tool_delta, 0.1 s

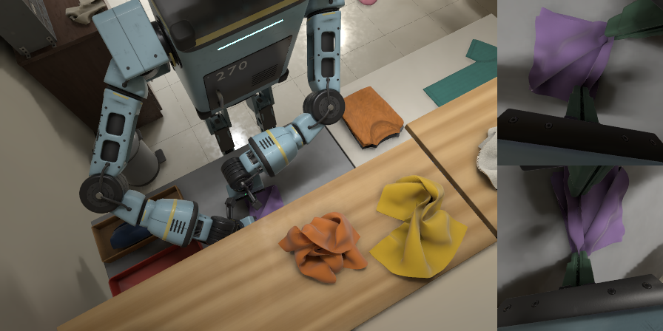R -38 1018 182, 43 88 18, 84 -47 28, 2. L -45 1018 287, 18 98 -8, -94 14 -32, 2. Base. Camera 1045, -5 93 37, 100 6 0

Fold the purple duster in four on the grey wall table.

R500500500500500500520 L500500500500500500501 B500500500
